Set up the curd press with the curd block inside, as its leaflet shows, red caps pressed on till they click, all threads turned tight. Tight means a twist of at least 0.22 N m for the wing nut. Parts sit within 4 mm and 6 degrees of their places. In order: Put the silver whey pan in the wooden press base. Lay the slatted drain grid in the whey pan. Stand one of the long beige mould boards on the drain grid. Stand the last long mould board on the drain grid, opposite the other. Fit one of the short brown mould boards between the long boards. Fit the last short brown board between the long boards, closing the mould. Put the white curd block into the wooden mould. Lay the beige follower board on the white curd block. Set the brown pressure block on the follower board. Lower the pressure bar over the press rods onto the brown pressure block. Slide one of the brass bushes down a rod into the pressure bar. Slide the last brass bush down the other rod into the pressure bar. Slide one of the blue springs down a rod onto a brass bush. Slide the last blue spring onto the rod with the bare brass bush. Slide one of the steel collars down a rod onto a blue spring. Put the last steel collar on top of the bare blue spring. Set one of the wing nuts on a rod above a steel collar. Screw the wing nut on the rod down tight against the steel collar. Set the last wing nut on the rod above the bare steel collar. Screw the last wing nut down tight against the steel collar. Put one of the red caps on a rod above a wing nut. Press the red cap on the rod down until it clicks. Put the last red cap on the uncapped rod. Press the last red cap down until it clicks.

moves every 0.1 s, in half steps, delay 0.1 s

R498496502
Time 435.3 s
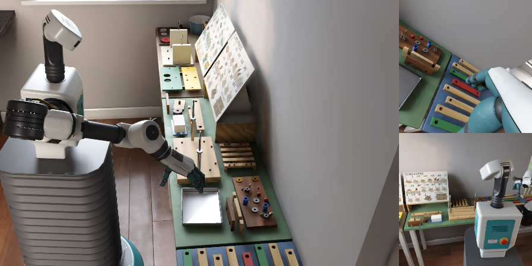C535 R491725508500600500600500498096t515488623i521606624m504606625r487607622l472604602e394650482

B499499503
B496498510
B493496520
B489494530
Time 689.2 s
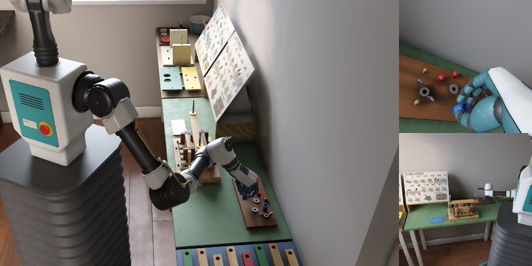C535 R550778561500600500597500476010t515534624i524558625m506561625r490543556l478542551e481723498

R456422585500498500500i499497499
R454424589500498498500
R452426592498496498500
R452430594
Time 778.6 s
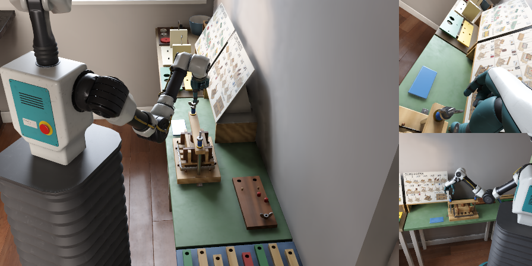C535 R502732658499600500506500600032t515514625i515579626m507543574r490540566l478539560e462719576

R500496500500516498500
R500496500500516500500
R502496500500516500500
R502498502500516500500
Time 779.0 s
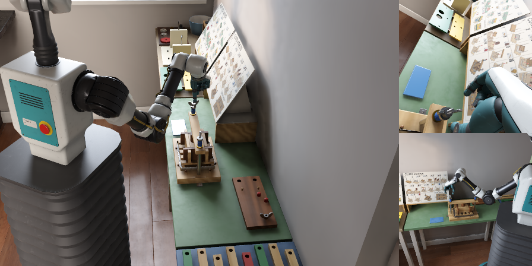C535 R503732658500600500519500598032t515514625i515579626m507543574r490540566l478539560e460720577

R500498500500516498500
R500496500500516498500
R498496500500516500500
R500496502500516500500
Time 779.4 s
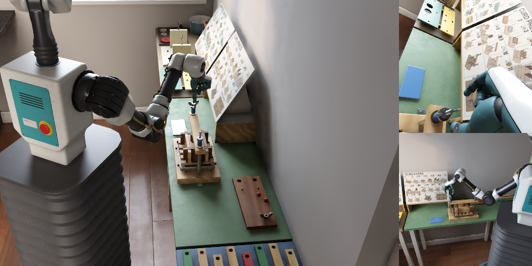C535 R503732659500600500529500596032t515514625i515579626m507543574r490540566l478539560e458720577

R500496502500516500500
R500498500500514500500
R498508500
R498520498
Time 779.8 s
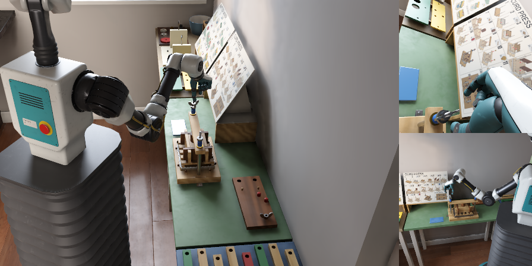C535 R504732659500600500539500592032t515514625i515579626m507543574r490540566l478539560e456720578

R498526498
R498524498
R496514498
R496504498
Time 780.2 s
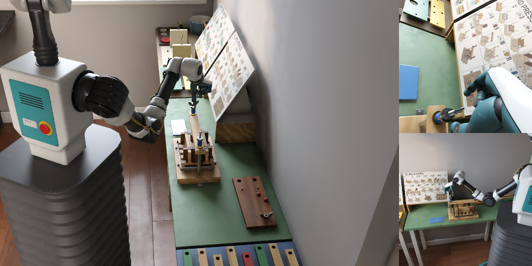C535 R504738659500600500540500592032t515514625i515579626m507543574r490540566l478539560e455722576

hold
hold
R490496499500498500500
R480496499500496500500
R468496504500494498500
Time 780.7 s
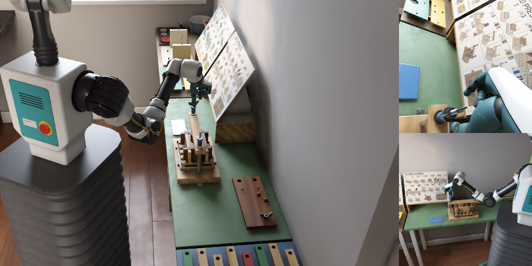C535 R504738659500600500539500592032t515514625i515579626m507543574r490540566l478539560e455722576

R465496512500492498500
R466496528500490500500
R477496540500488500500
R489496545500488500500
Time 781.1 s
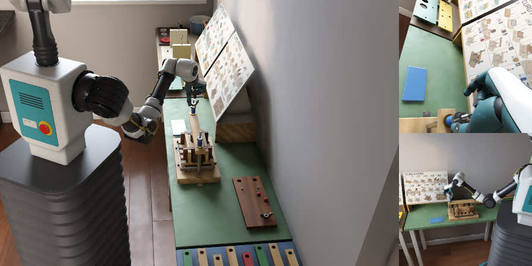C535 R498738661500600500534500594034t512512625i515579626m507543574r490540566l478539560e451721578

R503496546502488500500t507508500
R513496541502490502500t510516500
R521494537504492502500t510524500
R522494531504494500500t509530500
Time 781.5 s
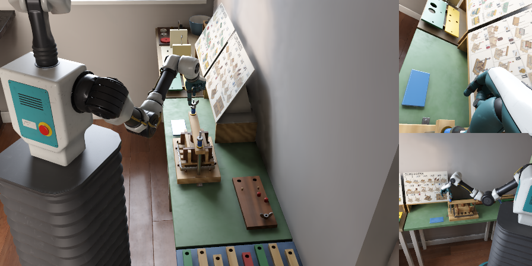C535 R498738666500600499526501596052t511494623i515579626m507543574r490540566l478539560e454717582

R520494527504494500500t508534499
R509498519t509536497
R503496518t506541496
R491490521t504543495
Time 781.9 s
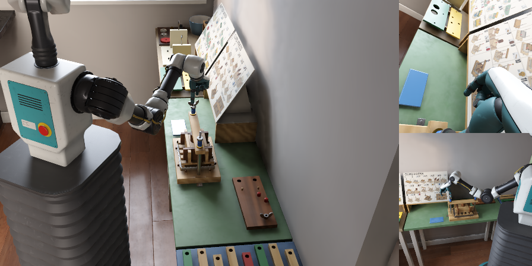C535 R502738668500600498522502598052t517494624i515579626m507543574r490540566l478539560e458714583

R483482521t501517501i500493499
R485470519t500510501i501495499
R489462511t502520501i502484497m500500498r500500498l501500498
R493472486t502534499i503475493m500500497r500500497l501500497
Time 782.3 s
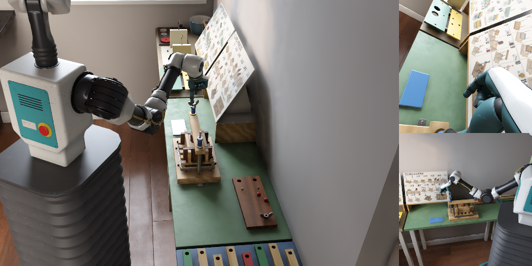C535 R500736668500600500522500598046t514498624i515574625m507543574r490540566l478539560e456715583

R493474464t504546495i504469488m500500497
R496488446t503539491i504474489m500500497r500500497l501500497
R496494442t502527489i503483493m500500497r500500497
R497496454t498491503i496522510m499500504r500500503l500500503
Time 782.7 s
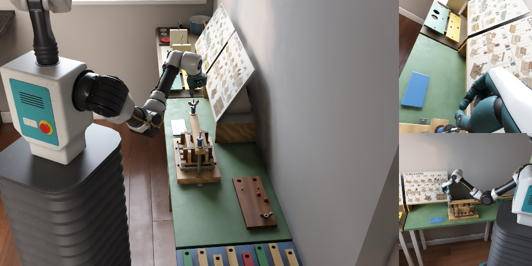C535 R499733664500600500522500598000t517535621i519545616m507543571r490540563l479539557e456718580

R498498470498494500500t499491503i497520508m499500504l500500503
R497498486498464500500t499490503i496522507m500500502r500500502l500500502
R498498496500430500500m500500501r500500501l500500501
R500496498500408500500m500500501r500500501
